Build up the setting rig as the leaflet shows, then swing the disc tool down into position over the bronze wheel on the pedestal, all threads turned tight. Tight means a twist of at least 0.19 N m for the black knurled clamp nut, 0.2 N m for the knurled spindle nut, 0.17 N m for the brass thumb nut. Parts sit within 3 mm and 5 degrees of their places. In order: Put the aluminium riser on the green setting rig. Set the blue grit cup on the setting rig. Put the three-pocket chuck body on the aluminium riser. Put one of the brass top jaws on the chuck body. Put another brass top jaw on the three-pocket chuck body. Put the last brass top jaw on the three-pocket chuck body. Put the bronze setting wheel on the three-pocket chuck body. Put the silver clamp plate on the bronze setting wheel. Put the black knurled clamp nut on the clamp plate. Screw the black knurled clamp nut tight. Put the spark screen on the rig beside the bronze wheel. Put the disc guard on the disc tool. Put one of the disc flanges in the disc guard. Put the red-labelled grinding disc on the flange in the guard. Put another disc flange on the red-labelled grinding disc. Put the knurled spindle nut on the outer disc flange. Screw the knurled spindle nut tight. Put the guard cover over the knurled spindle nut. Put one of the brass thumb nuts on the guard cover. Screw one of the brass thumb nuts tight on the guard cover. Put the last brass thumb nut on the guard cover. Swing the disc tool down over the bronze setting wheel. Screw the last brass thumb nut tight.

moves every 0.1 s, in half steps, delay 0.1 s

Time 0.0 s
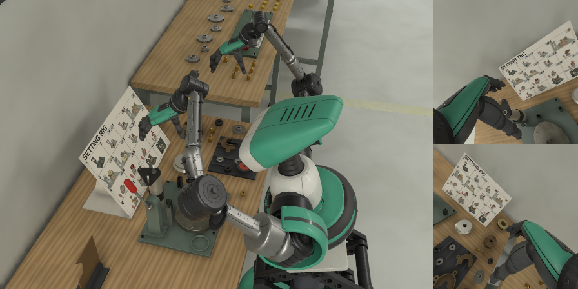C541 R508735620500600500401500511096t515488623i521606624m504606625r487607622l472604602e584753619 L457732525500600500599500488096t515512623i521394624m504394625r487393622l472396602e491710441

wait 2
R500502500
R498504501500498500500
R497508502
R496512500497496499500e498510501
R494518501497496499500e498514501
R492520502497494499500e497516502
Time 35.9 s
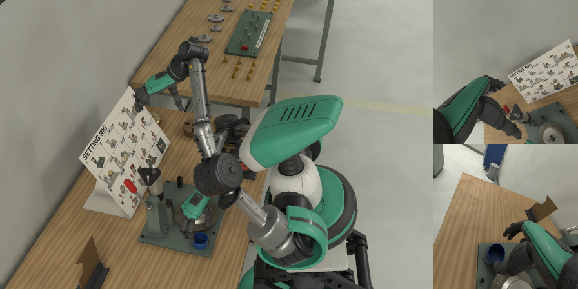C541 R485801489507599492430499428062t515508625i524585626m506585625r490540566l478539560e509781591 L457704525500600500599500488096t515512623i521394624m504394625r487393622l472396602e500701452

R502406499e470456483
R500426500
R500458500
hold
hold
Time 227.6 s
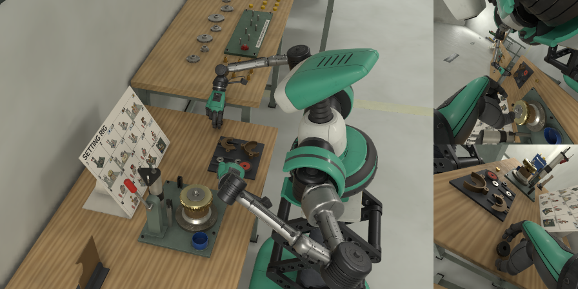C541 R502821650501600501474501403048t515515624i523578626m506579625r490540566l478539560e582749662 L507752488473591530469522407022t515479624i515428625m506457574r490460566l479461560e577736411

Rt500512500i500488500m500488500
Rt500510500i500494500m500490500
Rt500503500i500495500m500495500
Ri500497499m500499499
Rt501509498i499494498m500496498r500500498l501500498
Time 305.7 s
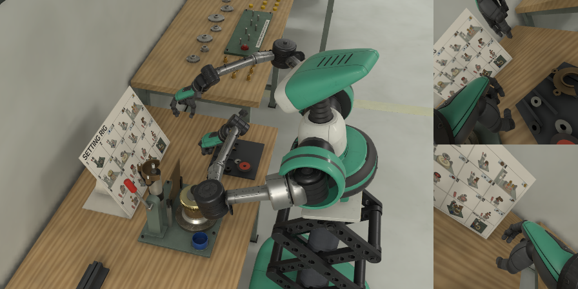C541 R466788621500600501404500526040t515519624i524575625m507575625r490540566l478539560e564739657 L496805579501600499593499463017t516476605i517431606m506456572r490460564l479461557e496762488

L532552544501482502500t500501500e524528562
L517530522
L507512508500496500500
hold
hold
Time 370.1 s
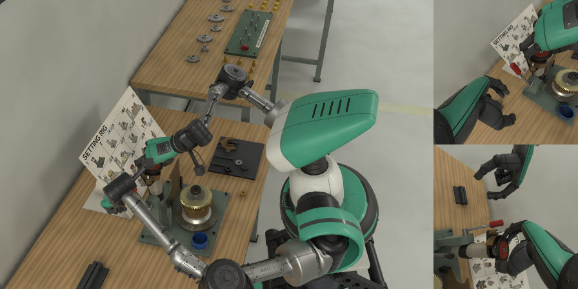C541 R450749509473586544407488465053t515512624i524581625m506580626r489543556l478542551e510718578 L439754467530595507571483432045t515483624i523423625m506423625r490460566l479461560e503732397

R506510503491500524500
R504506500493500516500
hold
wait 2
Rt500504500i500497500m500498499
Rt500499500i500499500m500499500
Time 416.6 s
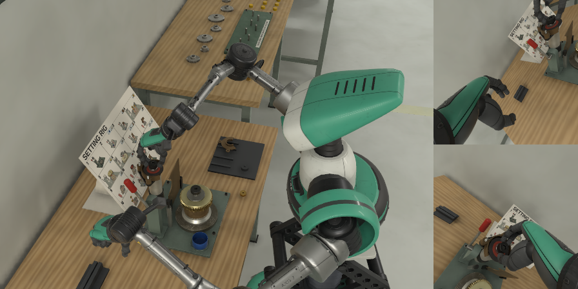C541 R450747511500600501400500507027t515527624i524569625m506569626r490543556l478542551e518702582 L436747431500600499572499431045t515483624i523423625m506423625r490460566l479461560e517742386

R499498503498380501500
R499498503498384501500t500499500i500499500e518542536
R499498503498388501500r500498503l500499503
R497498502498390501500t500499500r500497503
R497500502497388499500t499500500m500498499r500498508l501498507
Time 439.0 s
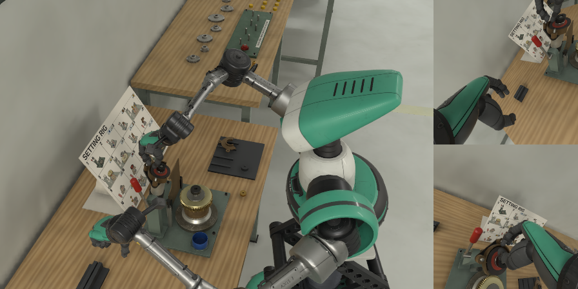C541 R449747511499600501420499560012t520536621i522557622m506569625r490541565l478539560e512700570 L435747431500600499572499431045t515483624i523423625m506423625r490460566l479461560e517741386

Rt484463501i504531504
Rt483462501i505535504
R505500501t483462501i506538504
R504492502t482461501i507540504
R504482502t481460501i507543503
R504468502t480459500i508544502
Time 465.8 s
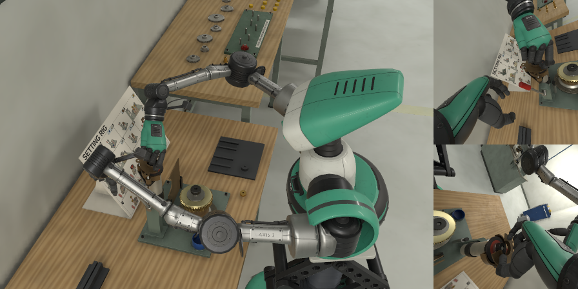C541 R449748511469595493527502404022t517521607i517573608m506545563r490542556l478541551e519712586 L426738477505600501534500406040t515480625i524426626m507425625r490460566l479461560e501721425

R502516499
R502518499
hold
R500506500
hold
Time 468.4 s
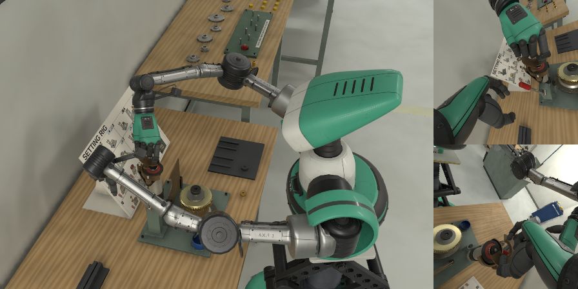C541 R449740511490600500528502404022t516521607i517573608m506545563r490543556l478541551e512707576 L426738476505600501534500406040t515480625i524426626m507425625r490460566l479461560e501722425

hold
hold
hold
R500514500502502499500e500496500
R500528500500504496500
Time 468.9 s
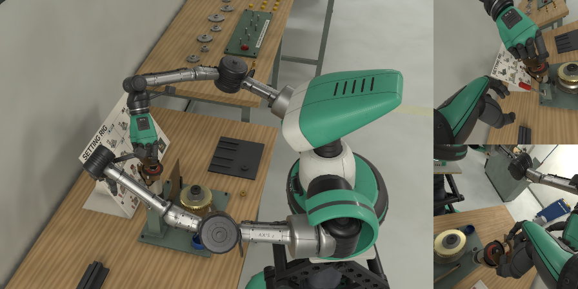C541 R449740511499600502528502404022t516521607i517573608m506545563r490543556l478541551e510707571 L426738477505600501534500406040t515480625i524426626m507425625r490460566l479461560e501721425

R500536500499504494500
R499534503499504494500
R499526503
R501518502
R502514499
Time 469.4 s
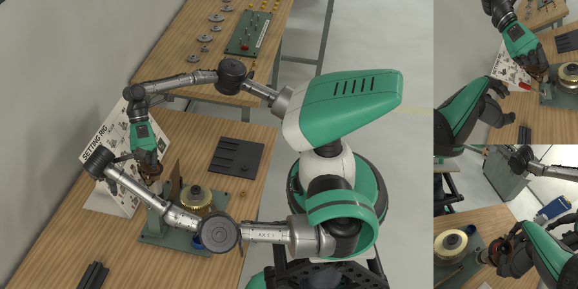C541 R449748511503600502525501403022t516521607i517573608m506545563r490543556l478541551e509710572 L426738477505600501534499406040t515480625i524426626m507425625r490460566l479461560e501721425

R502512499
R500514500t501509497
R500516500
R500512500
R500506500
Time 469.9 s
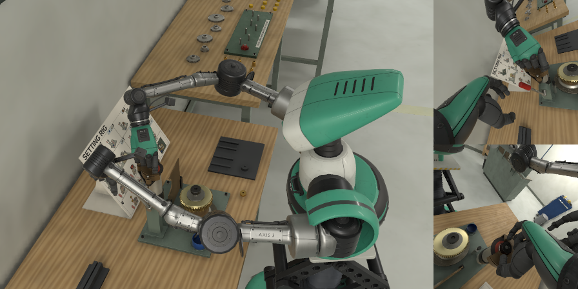C541 R449752511503600502525501403022t516521607i517573608m506545563r490543556l478541551e509712573 L426738477505600501534500406040t515480625i524426626m507425625r490460566l479461560e501721425

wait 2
Rt501504499i501496499
Rt500499500i500499500
Ri500501500
Rt500498500i500502500
Rt499497500i499503500
R500500500t499497500i499504500
Rt499496501i499504500m500499504r500500503l500500502
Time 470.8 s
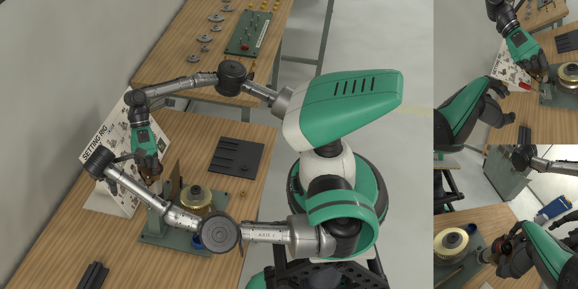C541 R449752511503600502525501403025t516519607i517574608m506545563r490543556l478541551e509712573 L426738476505600501534500406040t515480625i524426626m507425625r490460566l479461560e501721425

Rt500497500m500499506r500499504l500499503
Rm500500507r500498507l501498506
Rm500500506l501498505
Rm500500505r500500504l500500503
Rm500500504r500500502l500500502
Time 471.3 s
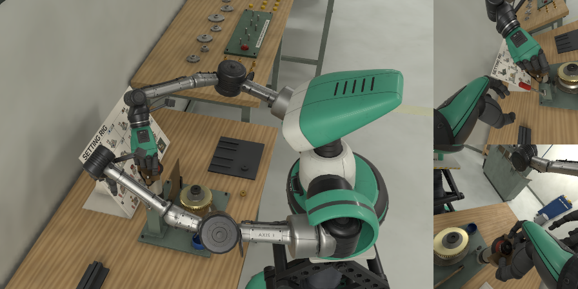C541 R449752511503600502525501403030t516515607i516578608m506544571r490541563l479539557e509712573 L426738477505600501534500406040t515480625i524426626m507425625r490460566l479461560e501721425

R502494499m500500502r500500502l500500502
R502486499m500500501
R500476500r500500501
R500468500r500499501
R500472500
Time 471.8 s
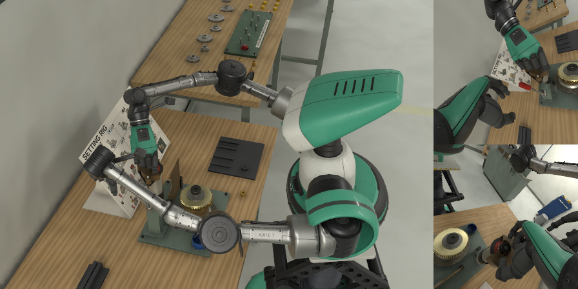C541 R449750511503600502525501403030t516515607i516578608m506544574r490541565l478539559e509711573 L426738477505600501534500406040t515480625i524426626m507425625r490460566l479461560e501721425

R502484499
hold
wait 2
Rt500500501i500501502m500500501
Rt501496508i501507510m500501512
Rt503487515i502517516m499514535
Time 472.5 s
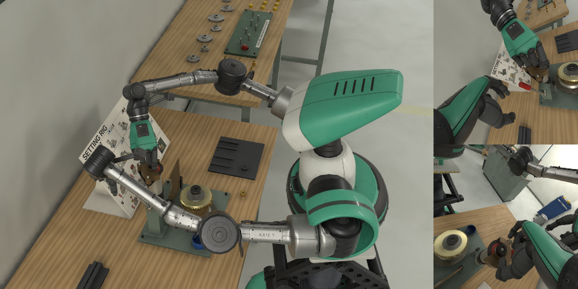C541 R449746511503600502525501403030t516515607i516579608m506544574r490540566l478539559e509710572 L426738477505600501534500406040t515480625i524426626m507425625r490460566l479461560e501721425

Rt498478514i505523513m499536546
Rt498478508i505516507m500557537
Rt499486502i506506501m501544516
Rt500495500i504503500m501526502
Rt500498499m501512499
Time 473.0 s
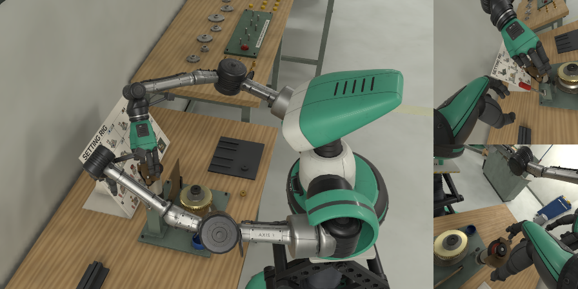C541 R449746511503600502525501403094t515490624i522604625m505595626r490540566l478539559e509710572 L426738477505600501534500406040t515480625i524426626m507425625r490460566l479461560e501721425

hold
R516494504500502500500t499505501i500494501m500492500e513492518
R547486510500504500500t500511501i500488501m500488500e531488547
R582496518498506501500t500516501i500485501m500488500e554492579
R609522526498508501500t500513500i500489500m500489500
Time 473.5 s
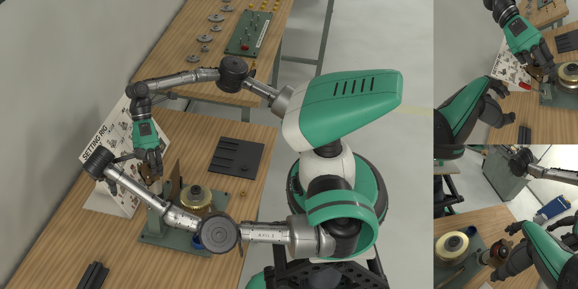C541 R453745512503600502524501403089t515493624i524598626m506597625r490540566l478539559e512709576 L426738476505600501534500406040t515480625i524426626m507425625r490460566l479461560e501721425

R622552532500508500500t500512500i500489500m500488500
R623568534500508500500t500513500i500489500m500488500
R618578537500508500500t500513500i500489500m500488500e594532580
R612584540500508500500t500501500i500501500m500499500
R606586541500508500500t500504500i500498500m500497500r500501499l501500499
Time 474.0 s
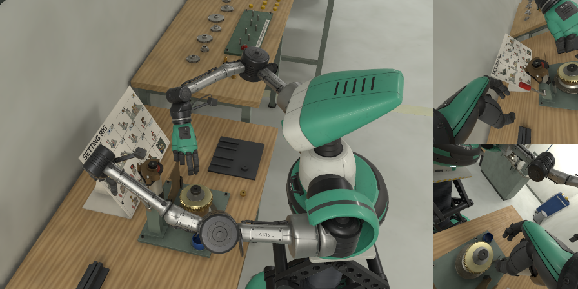C541 R481758519502600501517501401049t515515624i524579626m506580625r490540566l478539559e532714599 L426738477505600501534500406040t515480625i524426626m507425625r490460566l479461560e501721425

R601594544499508498500t500499500i500497500m500498500r500501500l501500500
R595596545500508500500t500504500m500495500
R589598548500508500500t500504500i500495500m500496500r500500501
R582600550500508500500t500506499i500497499m500498499r500499500
R576604553500510500500t500501500i500498500m500499500
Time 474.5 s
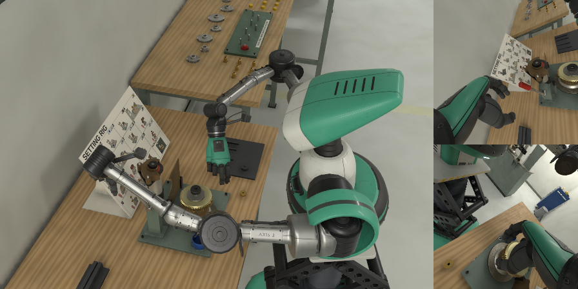C541 R506781530501600501510501401042t515518624i524576626m506575625r490541566l479539559e559724611 L426738477505600501534500406040t515480625i524426626m507425625r490460566l479461560e501721425

R567604554500510500500t500501500i500498500m500498500
R556600553500508500500t500506499i500496499m500496499r500501498l500500499e578508495
R541592548500508500500t500500501i500499500m501500500r500501500l500499500e555508496 Le498504501
R527578540500506500500t500499500i500501500m500501500r500500501l500500501
R516552528501504502500m500502501l500500501
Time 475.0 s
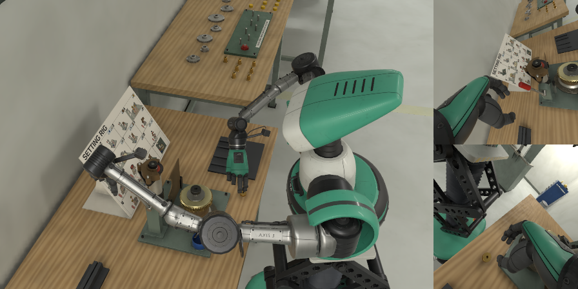C541 R522807543501600500502500400032t515524624i524571625m506571624r490540565l479539559e581728612 L426738476505600501534500406040t515480625i524426626m507425625r490460566l479461560e500722425

R508526514
Rt500499500
R500500500500500500500
hold
hold
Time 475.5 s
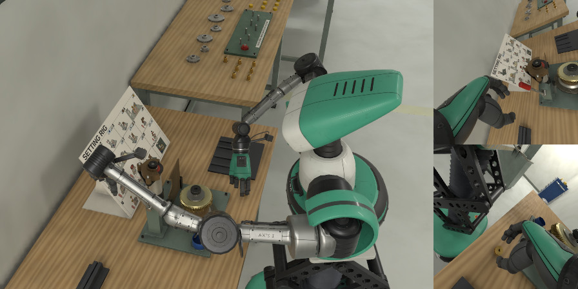C541 R525814547500600500500500400038t515520624i524573625m506573625r490540566l479539560e583728612 L426738476505600501534500406040t515480625i524426626m507425625r490460566l479461560e501722426

R497514499
R497528499
R500534500
R500526500
R500514500
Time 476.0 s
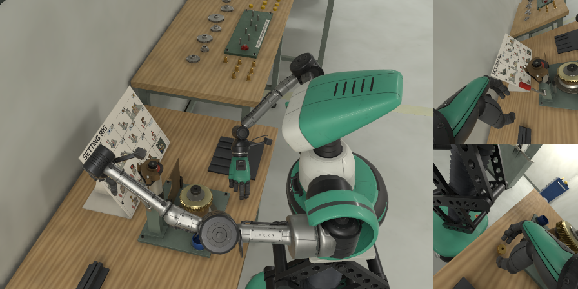C541 R524820547501600500500500400038t515520624i524573625m506573625r490540566l479539560e579728612 L426738477505600501534500406040t515480625i524426626m507425625r490460566l479461560e501722426

hold
hold
Rt500503500i500498500m500497500
Rt500508500i500492500m500491500
Rt500512500i500489500m500488500
Rt500503500i500497500m500498500
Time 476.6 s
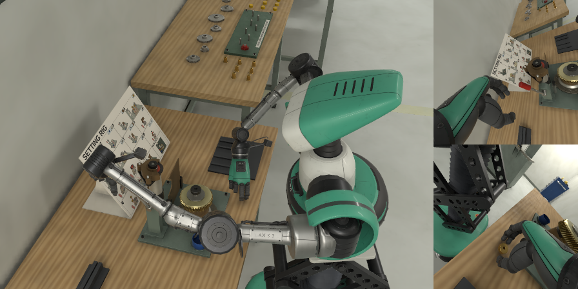C541 R524821547500600501500501400032t515523624i524570625m506570625r490540566l479539560e578728612 L426738477505600501534500406040t515480625i524426626m507425625r490460566l479461560e501722426

Rt500505499i500498499m500498499r500500499l500500499
Rt501508498i499497499m500496498r500500497l500500497
Rt501511497i499495499m500494498l501500497
Rr500500497
Ri500495499r500500497l501501497
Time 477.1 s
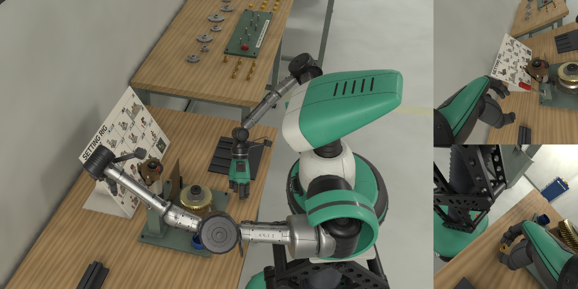C541 R524821547500600501500501400018t515530624i523564625m506564625r490540564l479539557e578728612 L426738477505600501534500406040t515480625i524426626m507425625r490460566l479461560e501722426

R500492500t500508498r500500497
R500484500r500500497l500500498
R500474500r500500497l500500498
R500470500
R500478500i499496499r500501497l500501498
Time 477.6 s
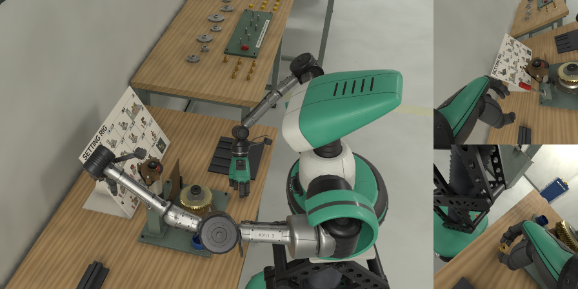C541 R524818547500600500500500400018t515530624i524564625m506564625r490540560l479540554e580728612 L426738477505600501534500406040t515480625i524426626m507425625r490460566l479461560e501722426

hold
hold
Rr499501499l500501499
hold
R498482492500498500500 L504496484500498500500
R492452477500494500500r500502499 L509490456499496503500
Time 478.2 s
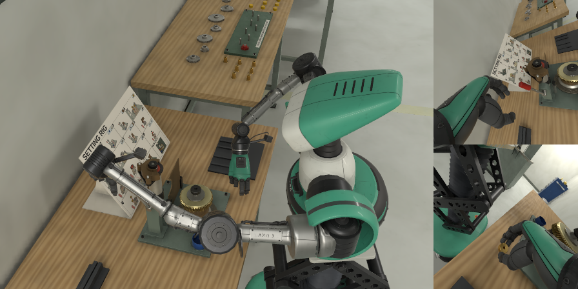C541 R524815547500600500500500400018t515530624i524564625m506564625r490541557l478542551e581728612 L426738476505600501534500406040t515480625i524426626m507425625r490460566l479461560e501722425

R480424461500488500500 L516494422499494503500
R468410447500484500500 L520504401499494503500
R456406442500484500500 L523518390499494503500e522540409
R450408444500486500500 L522524389499494503500e527536411
R443410445500486500500t501510498i499495499m500494499 L522526393498494501500
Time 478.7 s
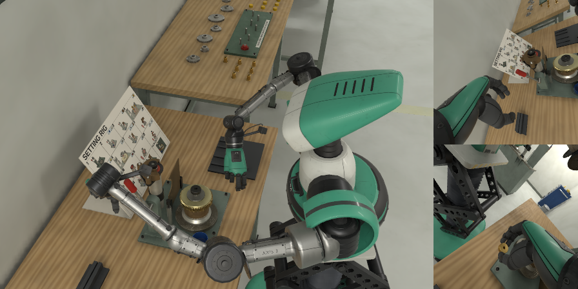C541 R516795536500600500511500401018t515530624i524564625m506564625r490543556l478542551e569727612 L430739455501600500539500408040t515480625i524426626m507425625r490460566l479461560e505731404

R440414447500486500500 L522530400500494500500
R434414448500486500500 L519528411500496500500
R432416449500488500500e401466471 L513528426498496501500
R428416451500488500500e402460461 L509522451
R423418454500488500500e408460456 L506512478500498500500
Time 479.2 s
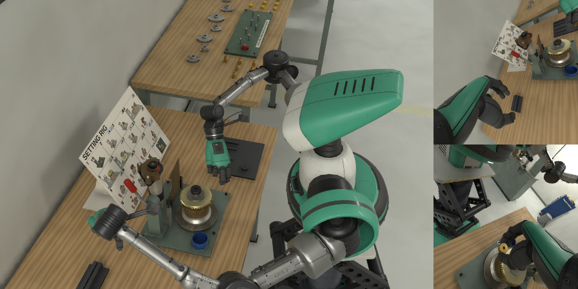C541 R502775524500600501522501402018t515530624i524564625m507564626r490543556l478542551e548722608 L435745434500600500543500410040t515480625i524426626m507425625r490460566l479461560e512738392

R420422456500488500500e410466447
R416426458498488501500e416468442
R414428459498488501500e422468436
R413428460498488501500
R408430460500488500500
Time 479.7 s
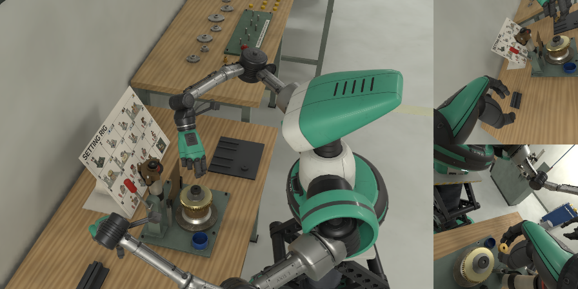C541 R481756513500600500532500405018t515530624i524564625m507564626r490543556l478542551e526713594 L436747431500600500544500410040t515480625i524426626m507425625r490460566l479461560e513739390

R406438464500488500500
R402444466501488502500e437472402
R402450469501488502500
R411466473501490502500
R425490478501492502500
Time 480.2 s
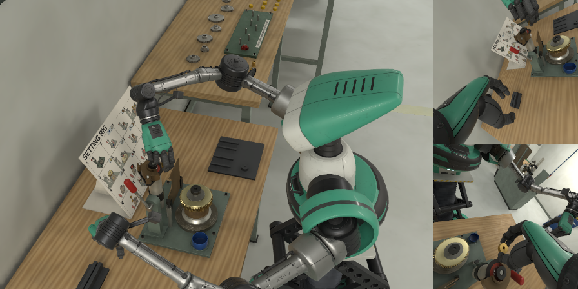C541 R455739503500600500543500410018t515530624i524564625m507564626r490543556l478542551e507706565 L436747431500600500544500410040t515480625i524426626m507425625r490460566l479461560e513739390

R449504487501494502500
R476506498 L500498500
hold
hold
hold
